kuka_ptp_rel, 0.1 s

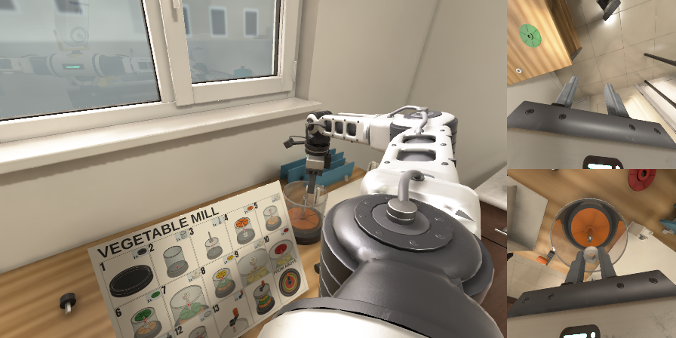R joints 84 102 -98 62 -82 78 -54, 213 -714 965, 0 0 -100, 24 -97 0, 25. L joints 94 63 -70 121 104 -109 91, 351 250 1138, 0 0 -100, -50 87 0, 49. Torso joints 476. Base. Head -62 29. Camera 83 -80 1376, 41 -77 -49, -88 -47 0

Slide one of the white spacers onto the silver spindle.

R: PTP_REL {A1 -0.46, A2 -1.00, A3 -1.27, A4 -0.85, A5 1.29, A6 -1.45, A7 0.07}
R: GRIP(1.2)
